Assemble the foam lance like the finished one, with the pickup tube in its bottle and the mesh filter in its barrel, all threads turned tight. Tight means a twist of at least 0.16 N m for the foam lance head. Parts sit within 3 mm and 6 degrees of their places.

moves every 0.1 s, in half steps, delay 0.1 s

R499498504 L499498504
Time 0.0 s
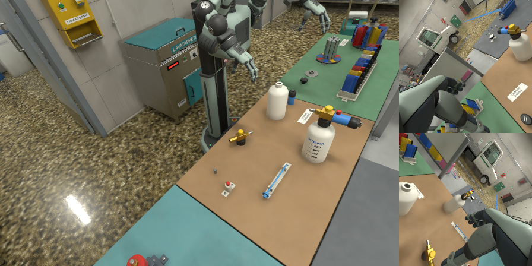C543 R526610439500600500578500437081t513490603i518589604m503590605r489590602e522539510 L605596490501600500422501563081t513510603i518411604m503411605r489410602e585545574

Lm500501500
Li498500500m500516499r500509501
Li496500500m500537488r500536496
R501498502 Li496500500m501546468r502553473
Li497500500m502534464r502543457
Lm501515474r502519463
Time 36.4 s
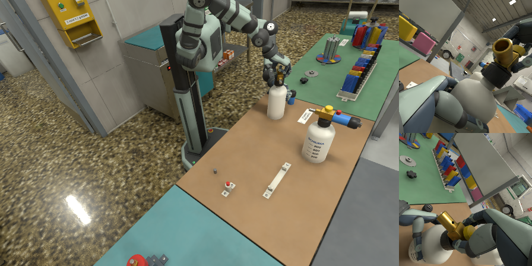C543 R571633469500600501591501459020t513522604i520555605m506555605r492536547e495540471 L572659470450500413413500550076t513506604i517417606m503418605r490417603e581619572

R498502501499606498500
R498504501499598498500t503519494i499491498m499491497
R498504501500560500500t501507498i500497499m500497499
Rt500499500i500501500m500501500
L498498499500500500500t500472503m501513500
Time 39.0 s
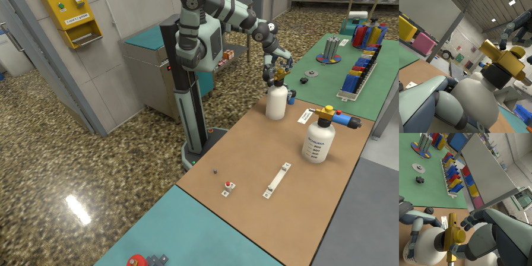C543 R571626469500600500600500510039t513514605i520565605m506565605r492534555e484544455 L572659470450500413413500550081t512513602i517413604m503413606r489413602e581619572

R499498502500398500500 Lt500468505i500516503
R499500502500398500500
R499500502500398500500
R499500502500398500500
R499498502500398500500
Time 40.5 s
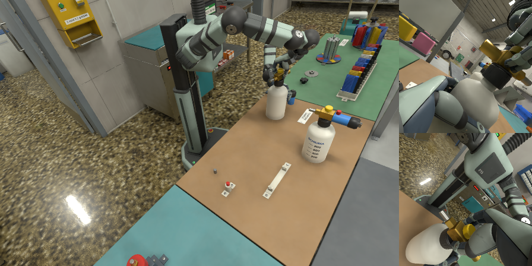C543 R571633469500600500443501582024t513520605i520557606m506557605r492534555e519565456 L572659470450500413413500550081t512514602i517413604m503413606r489413602e581619571

R499500502500568500500t500504499i500497499m500499499
R498500499500600500500t501514496i499493498m499494498r500500498
R496500499500610500500t503523492i498489497m499489495 Lt499469505m501517500r501506501
R496500501500612500500t504525491i498488497m499487495r500500497e422468469
R497500503499610498500t505525491i499488496m499486495
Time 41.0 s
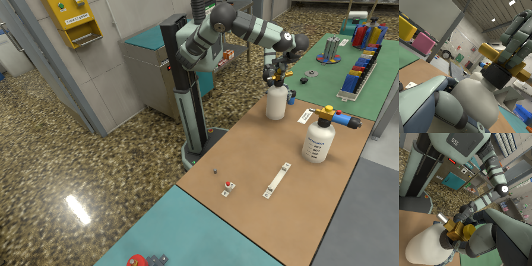C543 R571634469500600500512500599021t511522604i520555605m506557605r492534554e502557449 L572659470450500413413500550081t512514602i517413604m503413606r490413602e581619571

R499500502499610498500i499488496r500500498
R499502502500610500500m499487495r500500498
R497502503500612500500r500500498
R497502505500610500500
R497502505498610501500r500500498
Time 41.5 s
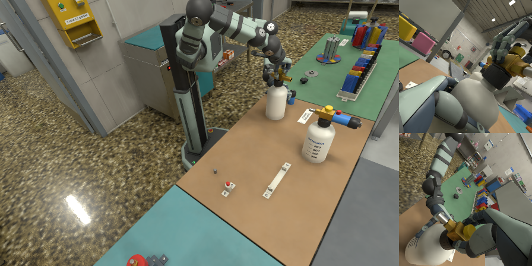C543 R571634468500600500591499541020t511522604i520554605m505556605r492534550e488547452 L571659470450500413413500550081t512514602i517413604m503413606r490413602e581619572

R499504504498610501500
R500504506500610500500
R500504506500610500500t506525490r500501498 Lt501469505i500515503m500517500
R500504506500610500500
R502504506500612500500
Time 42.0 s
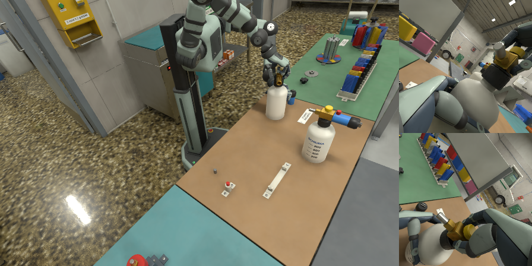C543 R570634468500600500583500445020t512522604i520554605m505556605r492535548e499540479 L572659470450500413413500550081t512514602i517413604m503413606r490413602e581619571

R502504506500586500500t503513497i499494499m500493498
Rt499500500i500499500m500500501r500499501
Ri500501500m500501500
R497504503t500499500
Ri500501500m500501500
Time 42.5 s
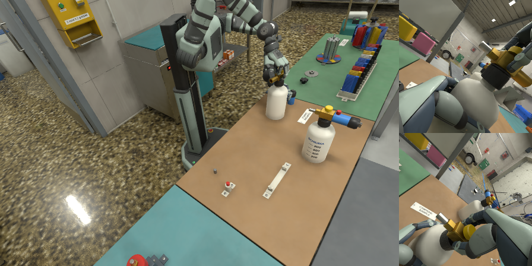C543 R571634468501600500548499412024t511520604i520556605m505557606r492534548e505542489 L572659470450500413413500550081t513513602i517413604m503413606r490413602e581619571

Ri500501500m500501500
Rt501496500i500505500m500505500
Rt501493500i500510500m500509499r500500504
Rt501494500i500507500r500499505
Rm500503500r500500505
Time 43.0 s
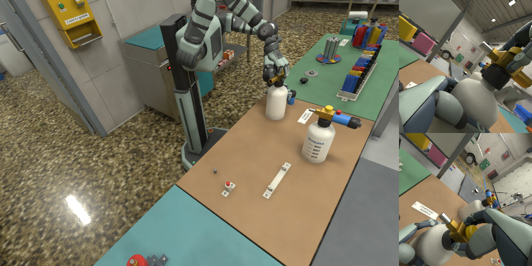C543 R571635469501600500549500413036t512515604i520564605m505564605r492534550e505542489 L572659470450500413413500550081t512513602i517413604m503413606r490413602e581619571

R496492501500496500500r500500504
R496464501498484501500
R496444499500468500500
R496458499500438500500e441480439
R496484499500410500500e443494407
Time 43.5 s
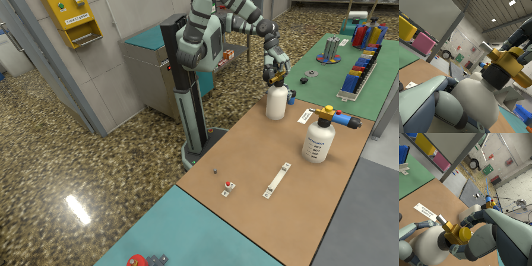C543 R571627469500600500563500423039t512513604i520565605m505566605r492533555e496538483 L572659470450500413413500550081t512513602i517413604m503413606r490413602e581619571

R498498499500398500500
R498498499500396500500 Lt500470505i500514503r500507502
R498498501500398500500
R499498502500398500500
R499500502500396500500 Lr500506501
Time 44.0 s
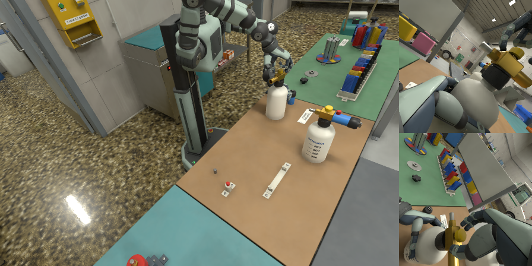C543 R570627469500600500600500504039t512513604i520565605m505566605r492533555e484543457 L572659470450500413413500550081t513513602i517412604m503413606r489413602e581619571

R499500502500396500500
R501498502500396500500
R501498502500396500500
R499500502500396500500
R497500505500396500500
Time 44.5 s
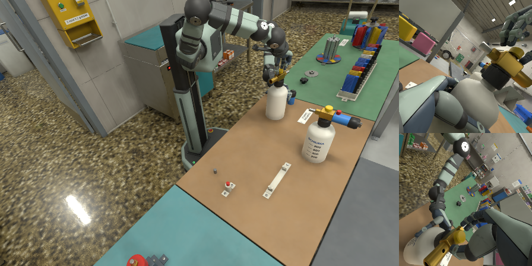C543 R570627468500600500555500584039t512513604i520565605m505566605r492533555e494553448 L572659470450500413413500550081t513513602i517412604m503413606r489413602e581619571

R497498505500396500500
R497498505500398500500
R497500503500398500500
R497506503500404500500t500502500i500498500m500498500 Lt499471505m501518500
R497530503498428501500t500505500i500495500m500495500
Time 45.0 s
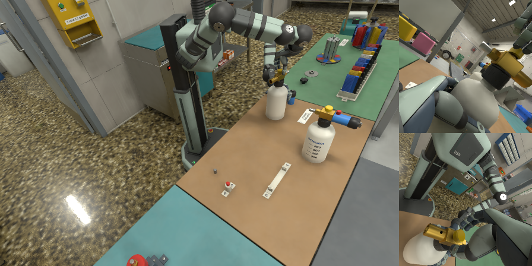C543 R570627468501600500464500593039t512513604i520565605m505565605r492533555e514562454 L572659470450500413413500550081t513513602i517412604m503413606r489413602e581619571

R497548503498456501500i500495500m500495500
R497534503500482500500t500505500i500495500m500495500
R496512501500496500500t500504500i500495500m500495500
Rt500504500i500494500m500495500
R496498501500512500500t500504500i500494500m500495500
